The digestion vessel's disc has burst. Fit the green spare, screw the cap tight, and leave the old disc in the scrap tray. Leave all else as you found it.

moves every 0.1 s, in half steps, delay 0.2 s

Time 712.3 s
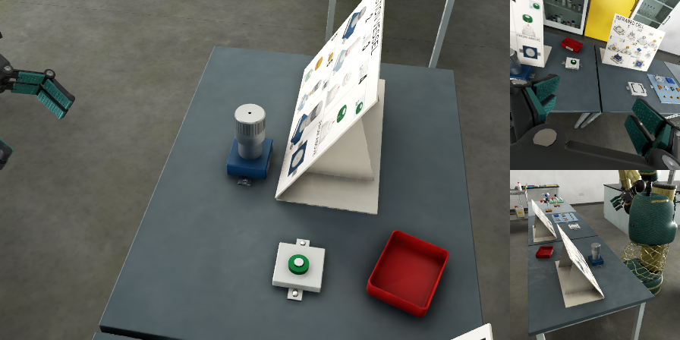C546 R426625390572559464459495409112e350547305

hold
B502500505
B506500519
B512500536
R502502504 B517501551
B521501560
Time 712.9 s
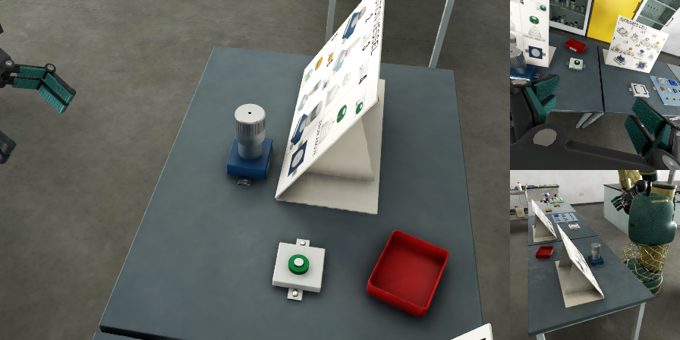C546 R426625398574559468464495407112e355547308

R498500503 B522501563
B521501560
B518501552
B513501537
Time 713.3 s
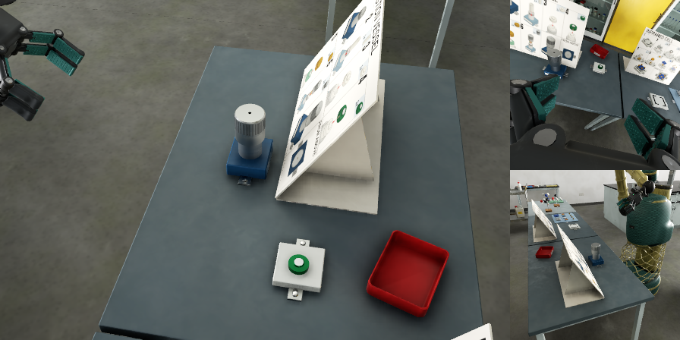C546 R425625423578559482481495402112e371547322

B507500519
R499498497
R500498496
hold
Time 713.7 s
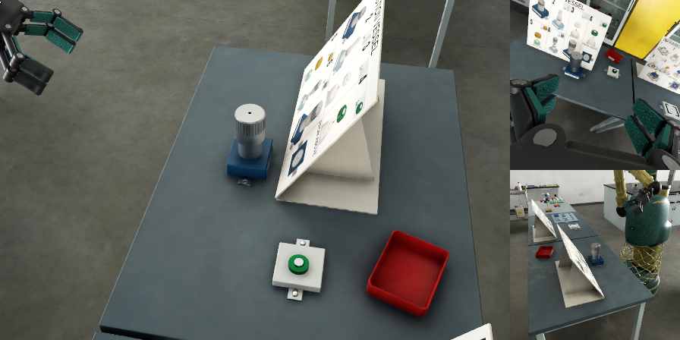C546 R423625433579559487488494401112e377547329

hold
hold
R516504505514502508500e550518483
R536508510527506518500e596538463
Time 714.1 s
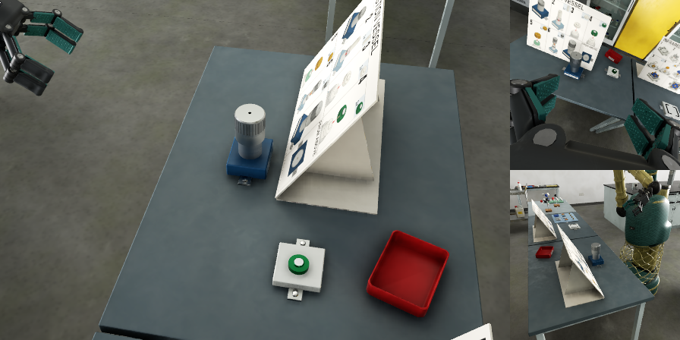C546 R424625432579559487488495401112e377547328

R563514511538510527500e608548450
R573516515546514532500
R573514517550516534500
R578516518550518534500
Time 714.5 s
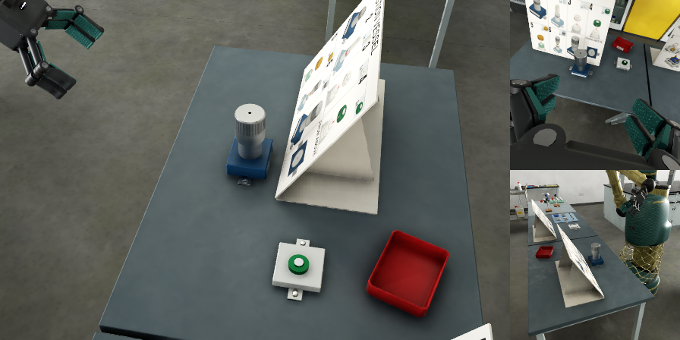C546 R435628435567574499480518404112e397555319

R582518518549520535500e569546453
R581518520546524536500
R586516520540532535500
R592518521534536536500
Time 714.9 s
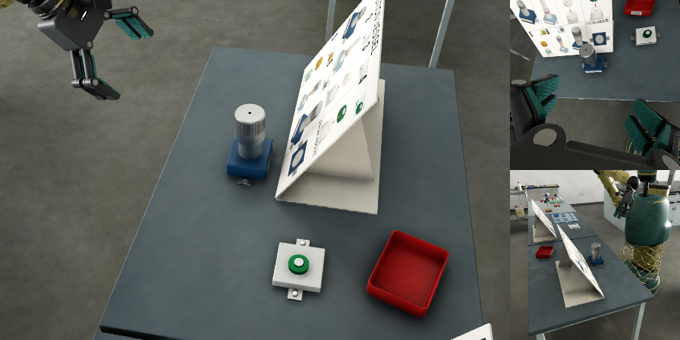C546 R452632438548586519457541420112e413566309

R594520522524542535500
R593520519514546536500
R590522520502548536500
R594526518493548535500
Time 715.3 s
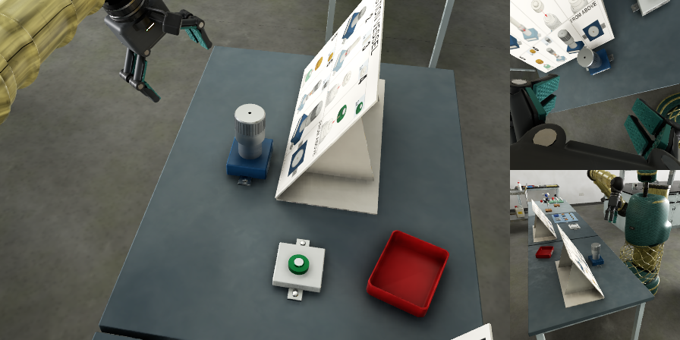C546 R472636442530593523425538446112e425578313

R589530517485548533500
R582534518482546531500
R564542514485540526500
R548550509487534518500
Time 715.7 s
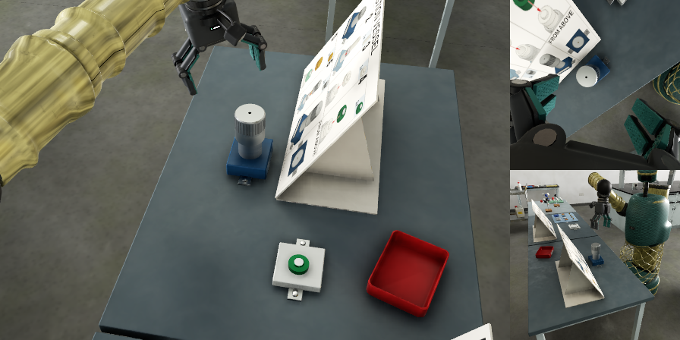C546 R491642446510599507404511475112e431590335

R527546504491524511500
R511540504495514504500
R502522501498506499500
hold
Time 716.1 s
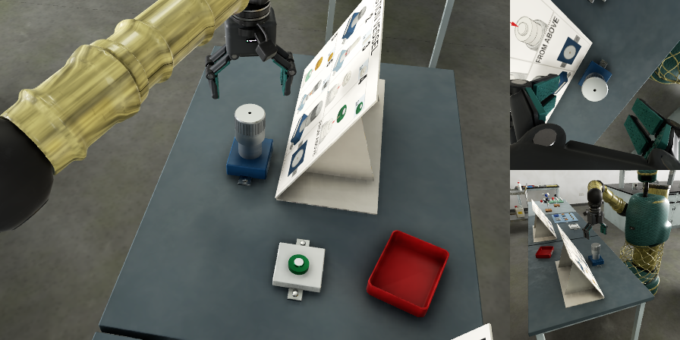C546 R498652447499600500400499494112e434600346

hold
R500500500
hold
hold
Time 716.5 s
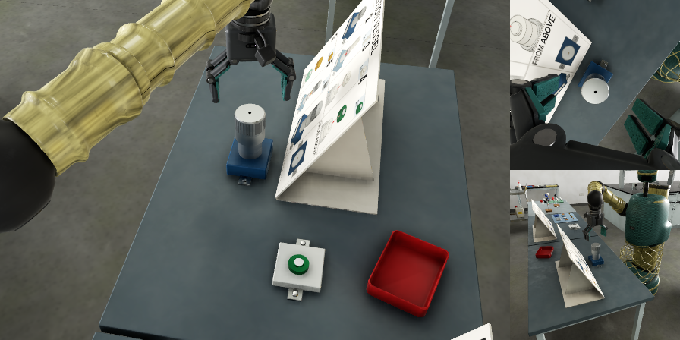C546 R498653447500600500400500494112e434600346

R497522501500500500483
R497544501500500500467
R497556501
R497556501500500500483
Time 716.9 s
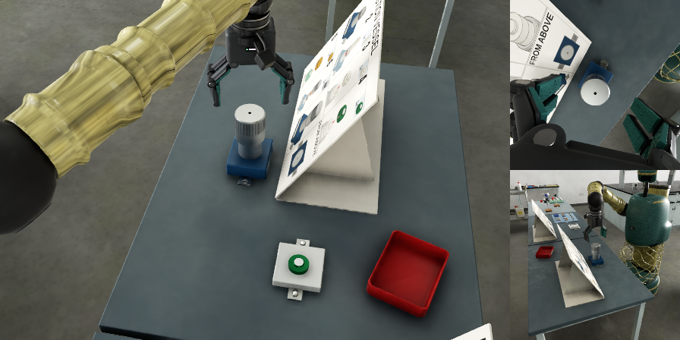C546 R498658447500600500400500494089e435601345

R497548501
R499540502
R500522500
hold
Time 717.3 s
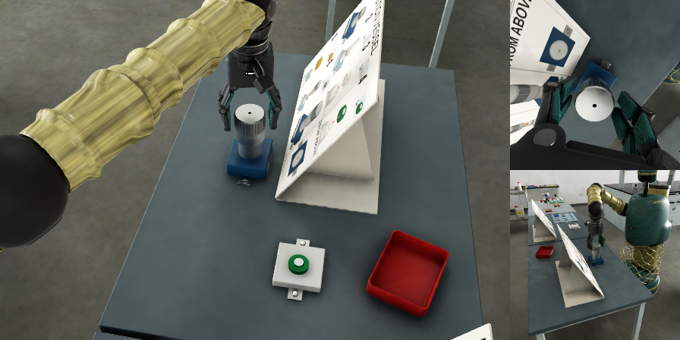C546 R498669447500600500400500494072e437605344

R498498499
R499498502502500501494
R500500500
R500500500500500500500
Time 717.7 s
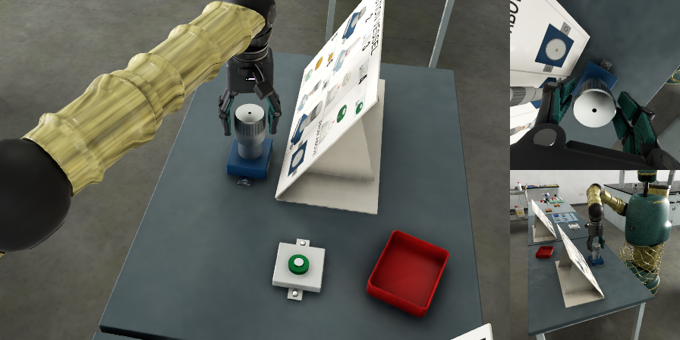C546 R498669448500600500400500494072e437605344

hold
hold
R500500500500500500479
hold
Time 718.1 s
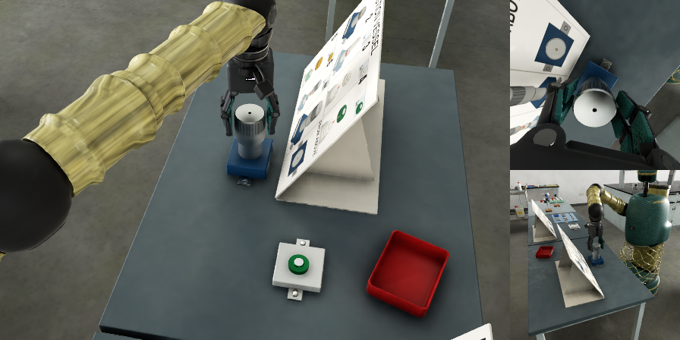C546 R498670448500600500400500494066e437605344

hold
hold
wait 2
R498498499500454500500
R498498499500408500500
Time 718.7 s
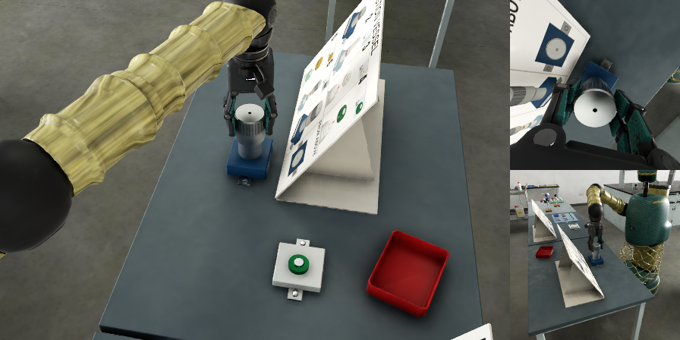C546 R498669448500600500400500494056e437605344

R498498499500392500500
R498498499502392501500
R498498499502394501500
R498498499502394501500
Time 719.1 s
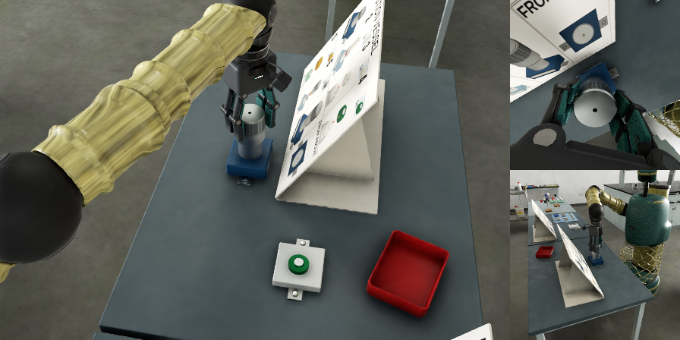C546 R498670448500600500429500430056e440610342

R497498498500394500500
R497498498500394500500
R498496496501396503500
R498496496501394503500
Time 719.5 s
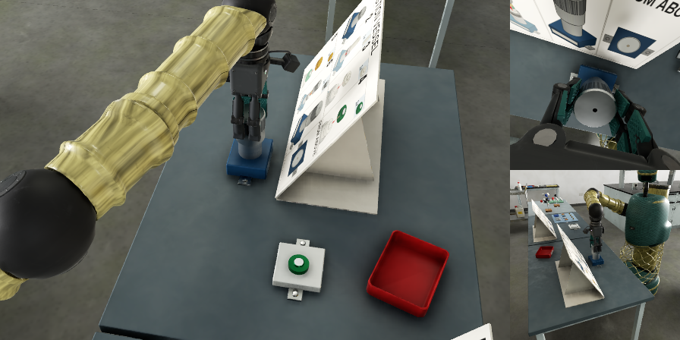C546 R498670448501600500500500400056e443614341

R498496496502394501500
R498496496502394501500
R499496495499396502500
R499496495499394502500
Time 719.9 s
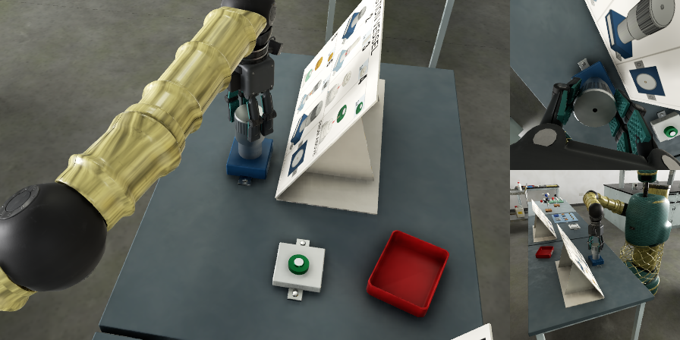C546 R498670448501600500570499429056e445618340

R499496495499396502500
R500496496499396502500
R501496494499394502500
R501496494499394502500
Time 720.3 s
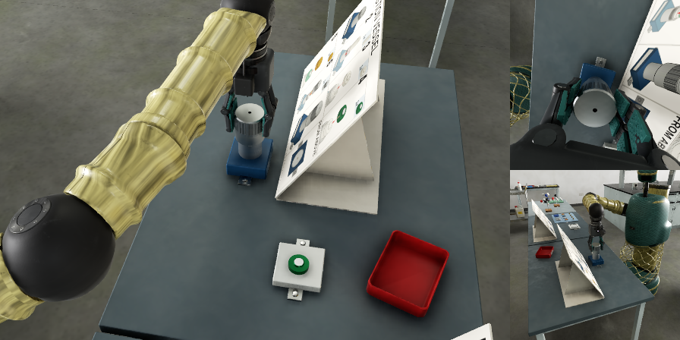C546 R497670448501600500600499499056e447622339

R501496494499396502500
R501496494499396502500
R503496495499394502500
R503496495499394502500
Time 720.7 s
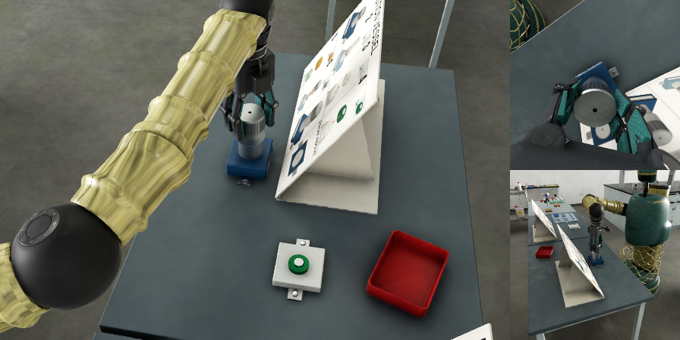C546 R497670448501600500571499570056e448626339

R503496495500396500500
R503496495498396499500
R503496495498400499500
R505496496498434499500
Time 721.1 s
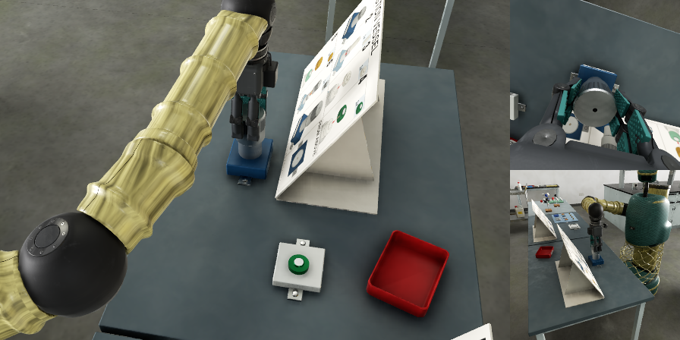C546 R497670448500600500501500600056e449629339

hold
R504496498
hold
R500500500500500500500
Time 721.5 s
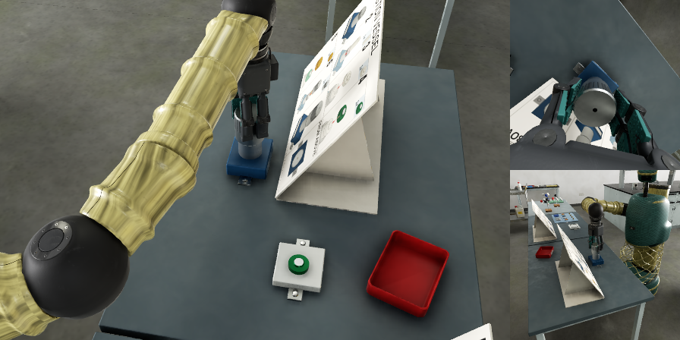C546 R497670448499600500472500596056e449630339

hold
hold
hold
R501500498500500500511
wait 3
R499498502500502500500
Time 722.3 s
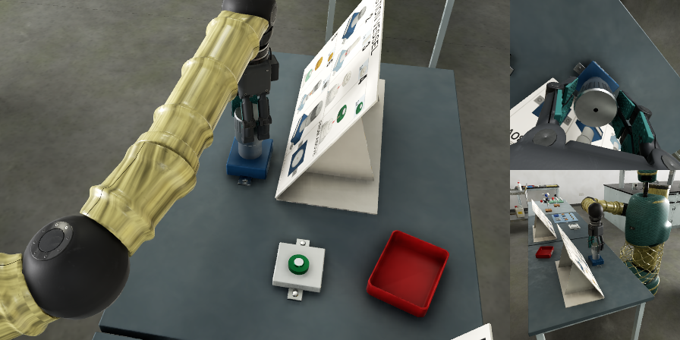C546 R498670447499600500472500596067e449630339

R499498502498530499500e493482500
R500496500498572499500
R501496498500598500500
R503498499501604498500
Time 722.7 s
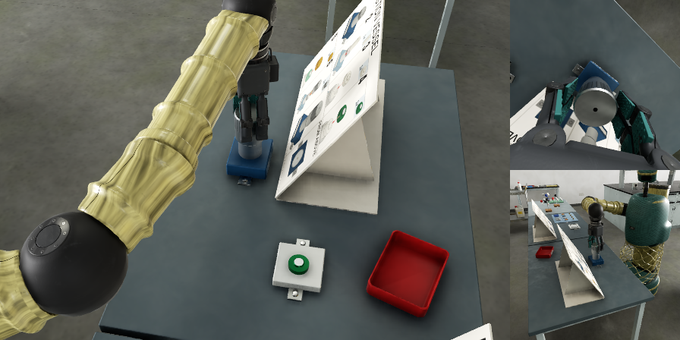C546 R497669448500600500497500600067e448627339

R501500498500604500500
R497500501500604500500
R500500500500604500500
R500500500500604500500
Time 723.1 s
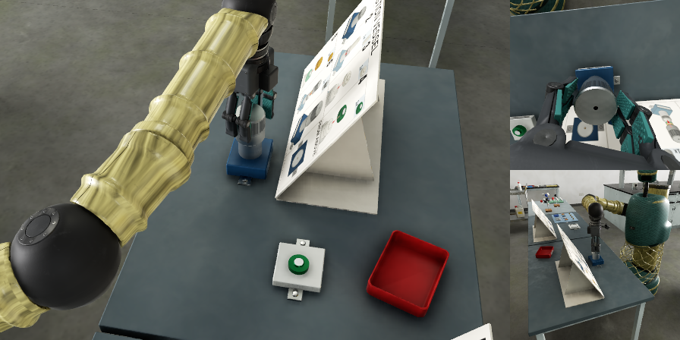C546 R498669447500600500569500573067e448624339

R500498500500604500500
R500500500500604500500
R500500500498604499500
R500500500500604500500
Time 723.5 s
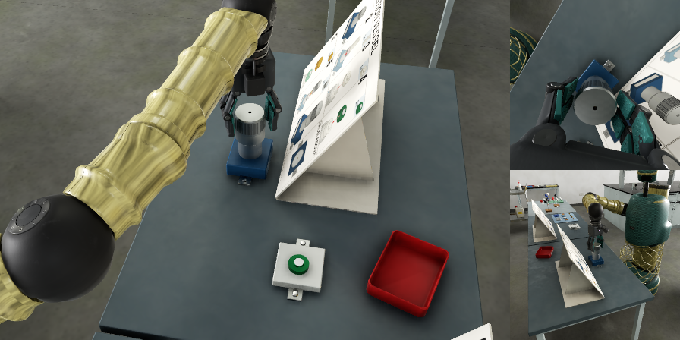C546 R498669447500600500600500503067e446620339

R498498499500604500500
R498500499500604500500
R499500502500604500500
R499500502500604500500
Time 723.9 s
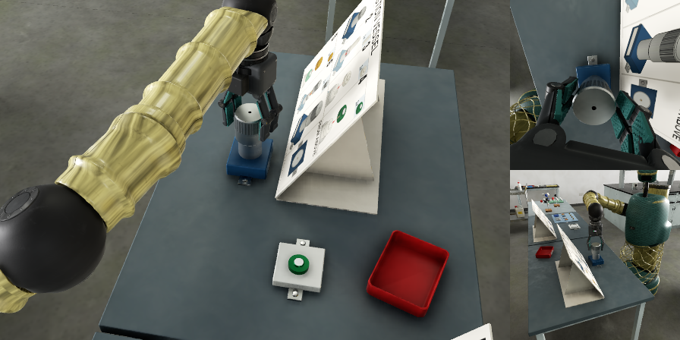C546 R498669447500600500573500431067e444617340

R500500500498604499500
R500500500498604499500
R497498501500602500500
R498500499500604500500
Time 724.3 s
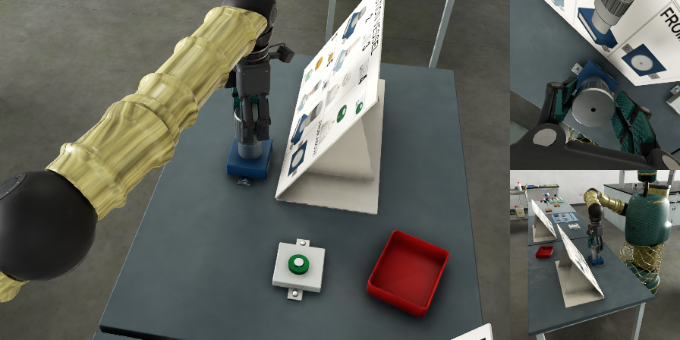C546 R498669448500600500503500400067e442612341

R501500498500604500500
R500498500500606500500e482472510
R500500500498608499500
R499500502498608499500
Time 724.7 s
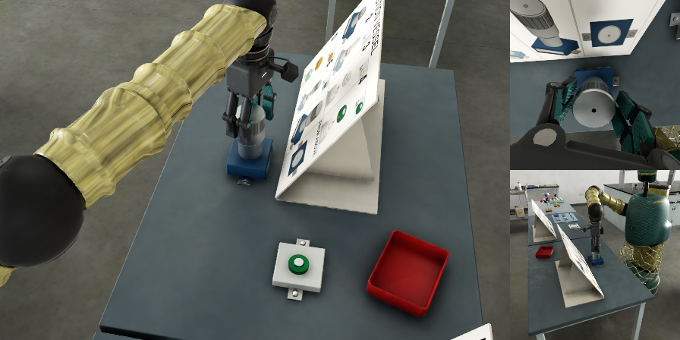C546 R498669447500600500431500427067e439607343

R499500502500608500500
R501498498500576500500
R498498499500532500500
hold
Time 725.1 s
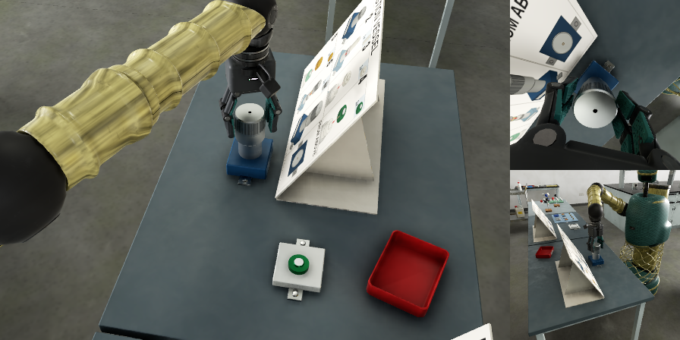C546 R498669447500600500400500491067e435602345

R500500500500500500477
hold
hold
R500500500
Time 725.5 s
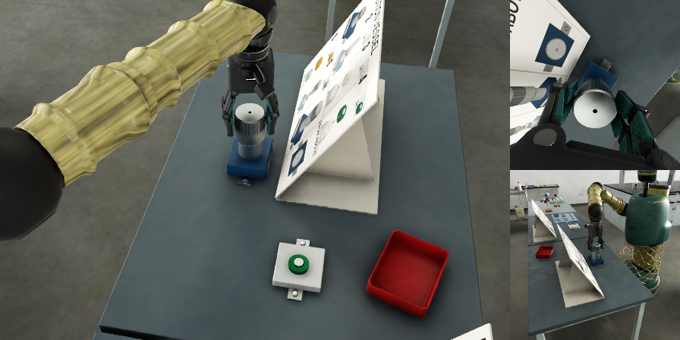C546 R498669447500600500400500494056e435602345

hold
R500500500500468500500
R500500500500422500500
R500500500500396500500
R497498501502390501500
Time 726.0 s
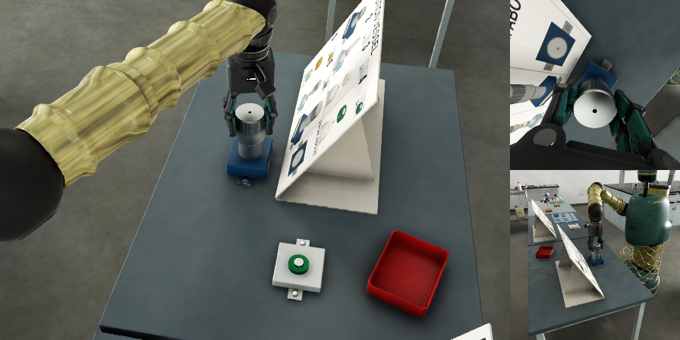C546 R498669447500600500403500477056e437604344

R497498501502392501500
R497498501502394501500
R496498500502396501500
R496498500502396501500
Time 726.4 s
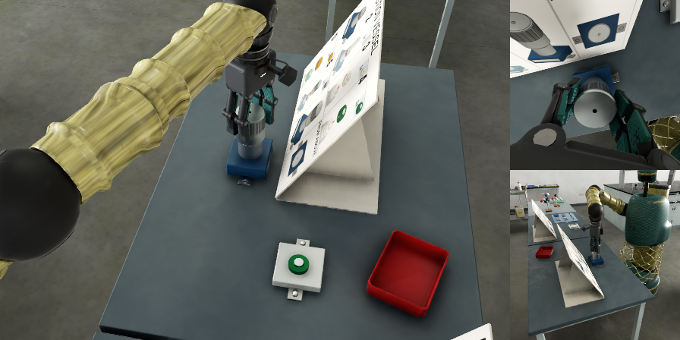C546 R498669448500600500449500414056e440609342

R497498498500394500500
R497498498500394500500
R497498498499396502500
R497498498499396502500
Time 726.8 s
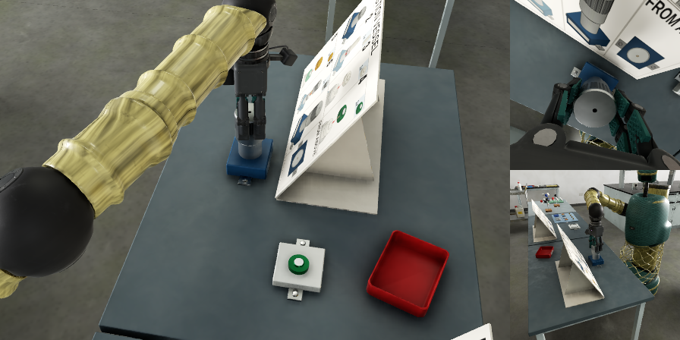C546 R498669448501600500525500403055e443614340

R497498498499394502500
R497498498501394503500
R497498498501396503500
R498496496501396503500
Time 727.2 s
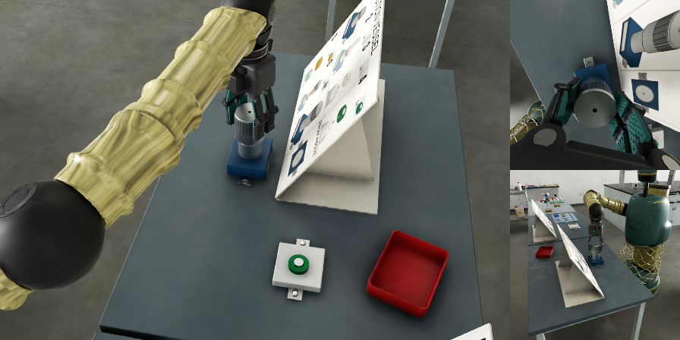C546 R498669448501600500586499449055e445618340

R498496496499396502500
R498496496499396502500
R498496496499396502500
R498496496499396502500
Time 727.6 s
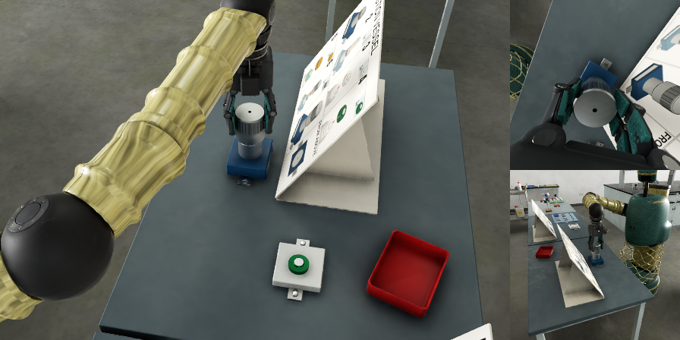C546 R498669448501600500597499525055e447622339

R498496496499394502500
R497496498499394502500
R497496498499396502500
R497496498499396502500
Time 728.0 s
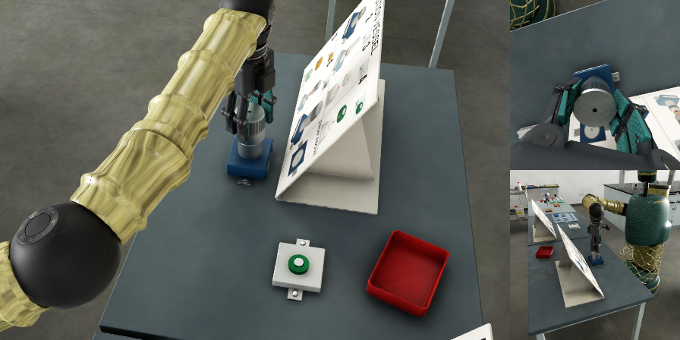C546 R497669448501600500551500586055e448626339

R497496498499396502500
R498496499499426502500
R498496499499468502500
hold
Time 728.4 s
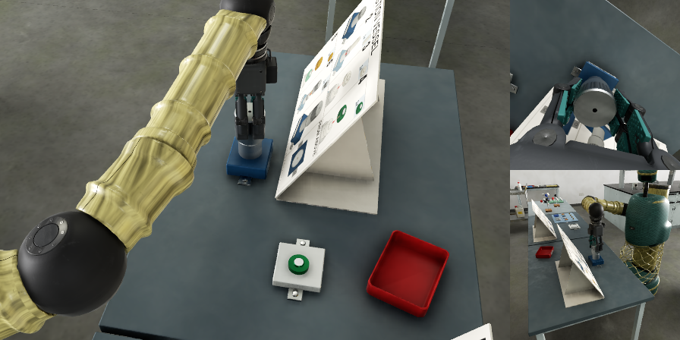C546 R497669448500600500478500598055e449628339

hold
R498498499500500500500
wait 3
R498498499500500500512
hold
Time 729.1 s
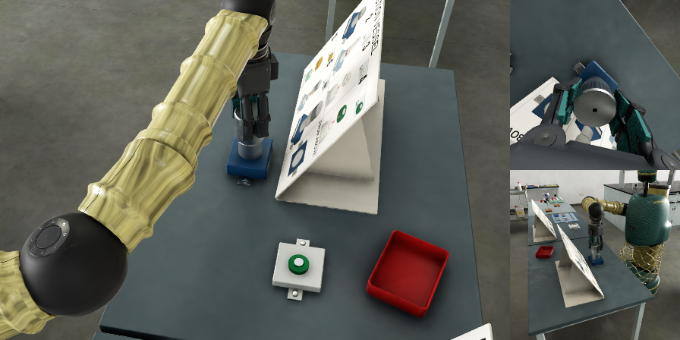C546 R497669448500600500471500596055e449628339

hold
R500500500
R500502500500508500500
R500500500500544500500e494480499
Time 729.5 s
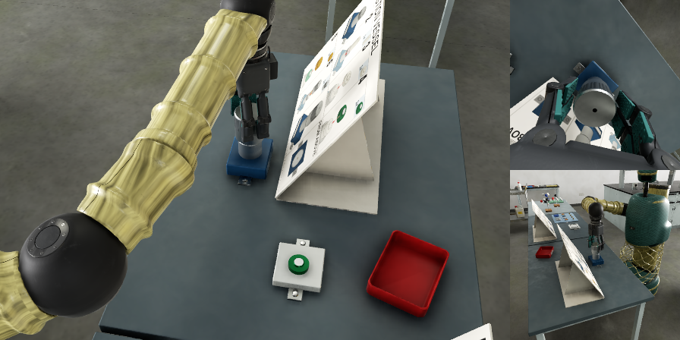C546 R497669448500600500471500596067e449628339

R498496499500584500500
R497494501500602500500
R499500502500604500500
R502502501500604500500
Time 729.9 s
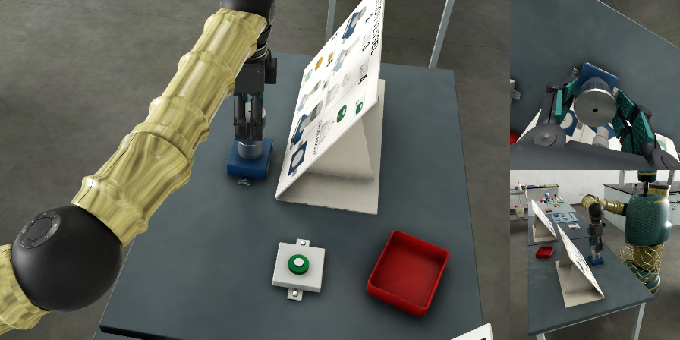C546 R497669448500600500522500597067e448624339

R500498500500604500500
R499498497500604500500
R500500500500604500500
R500500500500604500500
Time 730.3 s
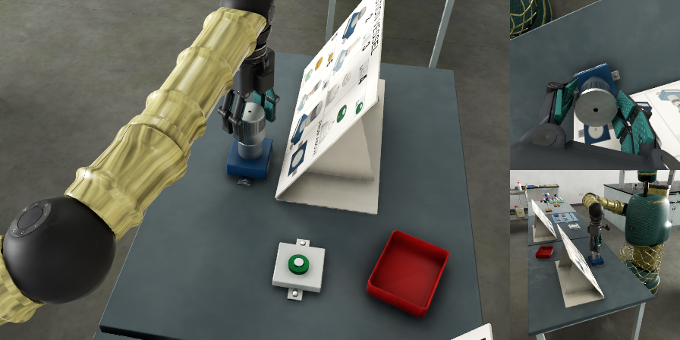C546 R497669448500600500585500553067e446621339

R500498500500604500500
R500498500500604500500
R500500500500604500500
R500500500500604500500
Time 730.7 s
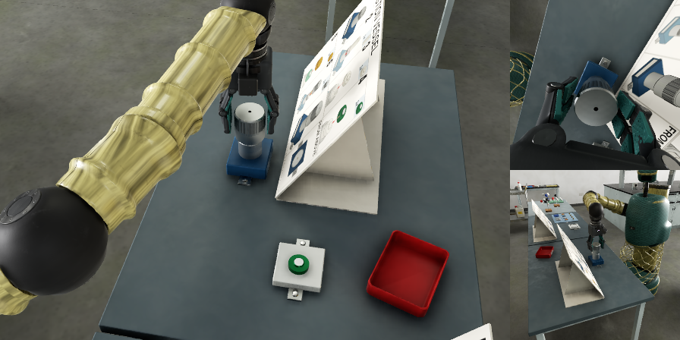C546 R497669448500600500598500478067e445617340

R500498500500604500500
R500500500500604500500
R500500500498604499500
R499498502498604499500
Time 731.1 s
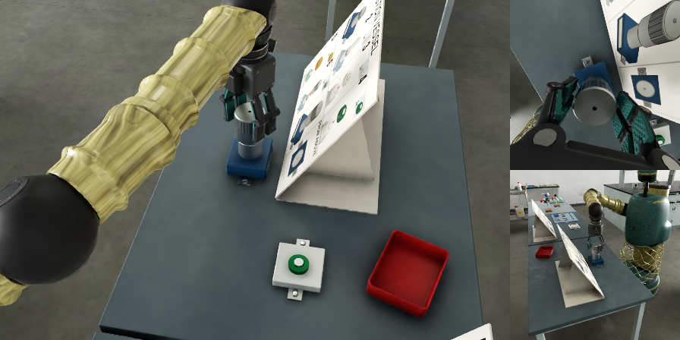C546 R498669447500600500554500416067e443613340

R499500502500604500500
R499500497500604500500
R499500497500606500500
R500498500500608500500
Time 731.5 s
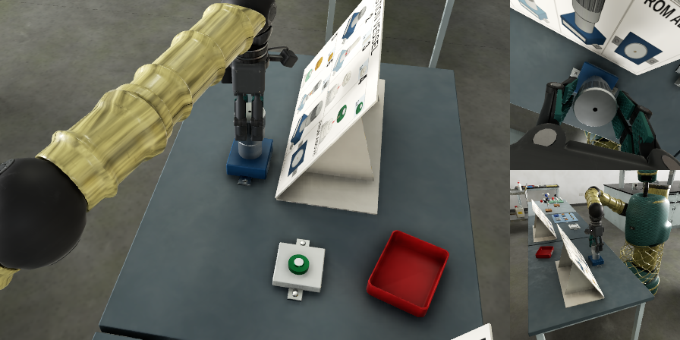C546 R498669447500600500478500402067e440609342

R499500502500610500500e481472517
R500500500498610499500
R500500500498608499500
R500498500500598500500
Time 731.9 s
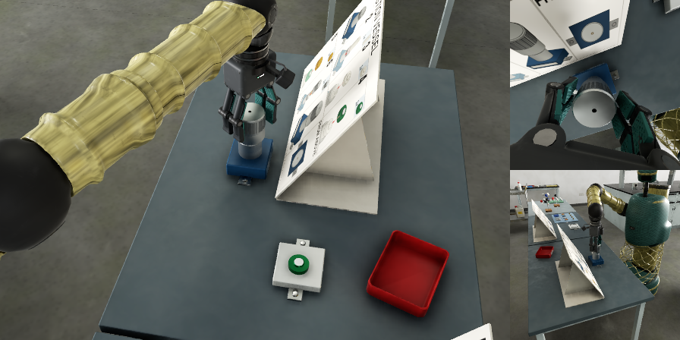C546 R498669447500600500414500450067e436603345

R500500500500560500500
hold
R500500500500502500500
R501500498500500500477
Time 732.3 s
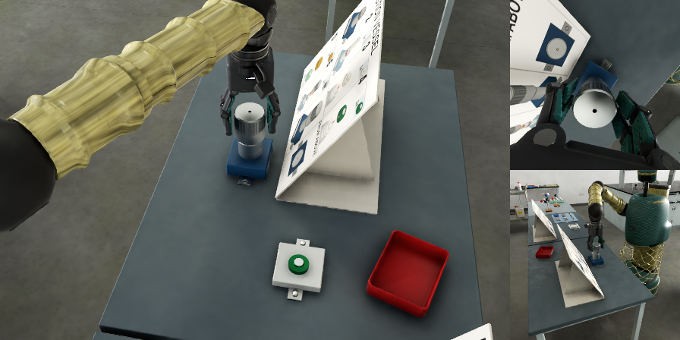C546 R498669448500600500400500494067e434600346

hold
hold
hold
R500500500500488500500
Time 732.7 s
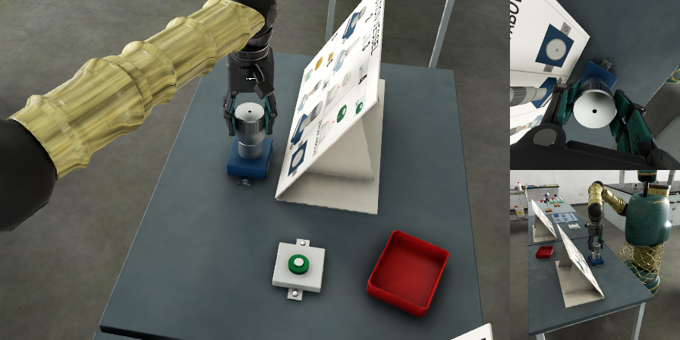C546 R498669447500600500400500495056e434600346

R499500502500450500500
R499498502500410500500
R499498502502392501500
R497498501502390501500
